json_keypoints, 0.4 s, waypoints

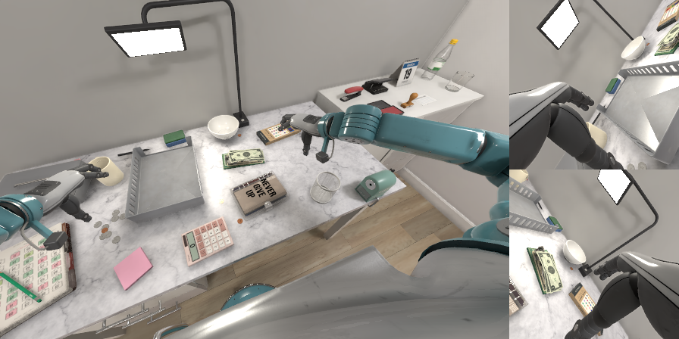R 503 -293 201, 33 -4 -94, 89 35 29, 96, tips 15 -12 123, 21 105 124, 4 106 125. L 500 288 192, 33 3 -94, -89 35 -30, 96, tips 15 12 123, 21 -105 124, 4 -106 125. Base. Head -20 52. Camera 146 -27 588, 58 -21 -79, -34 -94 0
{"right": {"points": [463.4, -288.7, 314.7, 451.2, -313.5, 184.3, 554.2, -272.4, 218.5], "thumb": [15.0, -12.3, 123.0], "index": [21.5, 105.3, 124.4], "middle": [4.0, 106.2, 124.8]}, "left": {"points": [461.2, 284.2, 305.5, 448.8, 308.1, 175.0, 552.0, 267.9, 209.4], "thumb": [15.1, 12.4, 122.6], "index": [20.8, -105.4, 124.3], "middle": [3.9, -106.2, 125.4]}, "base": [0.0, 0.0, 0.000], "head": [-0.350, 0.907]}

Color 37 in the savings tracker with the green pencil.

{"right": {"points": [463.0, -287.5, 315.5, 450.9, -312.4, 185.1, 553.8, -271.3, 219.3], "thumb": [15.1, -12.8, 123.0], "index": [21.4, 105.5, 124.3], "middle": [4.5, 106.5, 125.1]}, "left": {"points": [460.8, 285.2, 305.6, 448.4, 309.1, 175.0, 551.6, 268.9, 209.5], "thumb": [15.2, 12.5, 122.6], "index": [20.7, -105.1, 124.1], "middle": [4.0, -106.3, 125.6]}, "base": [-4.1, 37.3, -0.009]}
